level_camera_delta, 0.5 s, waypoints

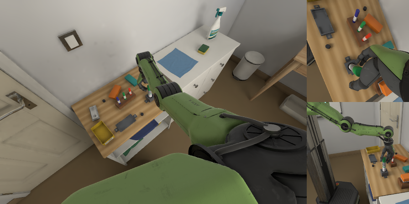R -23 686 499, 56 82 -14, -79 58 22, 58, tips 15 10 124, 24 83 125, 6 83 125, -10 40 66. Camera 814, 0 87 50, 100 0 0

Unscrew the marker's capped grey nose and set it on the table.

R500500502502631502501t499500500m500500500r500500499
